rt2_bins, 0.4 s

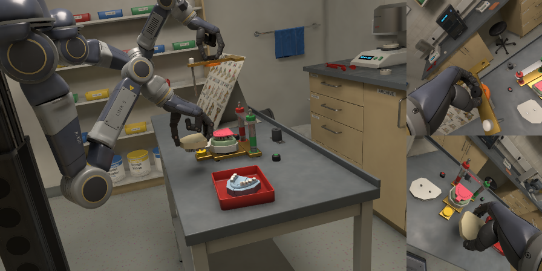R 397 -66 100, 0 0 -100, 100 2 0, 66, tips 15 7 125, 24 88 125, 6 88 125, -10 40 59, -21 40 54. L 544 207 293, 0 0 -100, -100 2 0, 23, tips 15 -25 125, 24 -64 125, 6 -64 125, -10 -43 56, -22 -42 51. Base. Camera 285 -940 393, 16 94 -31, 97 -21 -13

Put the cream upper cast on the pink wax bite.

0 177 165 156 128 128 123 118 128 128 128 128 128 128 128 128 128 128 128 127 127 130 126 128 128 128 128 128 128 232 128 128 128 128 128 128 128 128 128 128 128 128 128 128 128 128 128 128
